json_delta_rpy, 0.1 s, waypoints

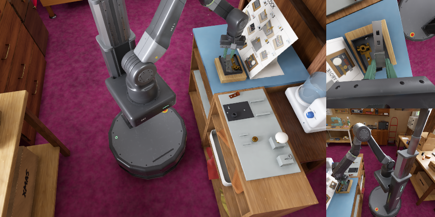R 125 487 101, 0 -1 -100, -63 -78 0, 23. Base. Camera 714 -268 1044, -46 26 -85, 55 84 -4

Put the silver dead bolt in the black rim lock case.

{"arm": {"position": {"x": -58.5, "y": 23.8, "z": -24.0}, "rotation": {"roll": 0.1, "pitch": 0.4, "yaw": 12.1}, "grip": 0.00}, "base": {"forward": -0.1, "left": 0.0, "turn_left": 0.0}}
